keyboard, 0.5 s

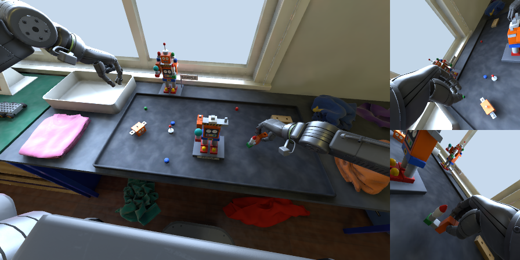R 262 472 337, -8 98 19, -42 -20 89, 13, tips 13 25 104, 20 51 105, 6 51 105, -8 34 52, -17 33 47. L -256 274 407, 0 100 0, -61 0 -79, 6, tips 13 -30 105, 20 -48 106, 5 -49 105, -8 -34 56, -18 -33 50. Base. Camera 555, 0 79 61, 100 0 0

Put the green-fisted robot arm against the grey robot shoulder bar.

R> a88 r108 s18 q32 x13 ring 0 0 -2 little -1 0 -3 L> x1
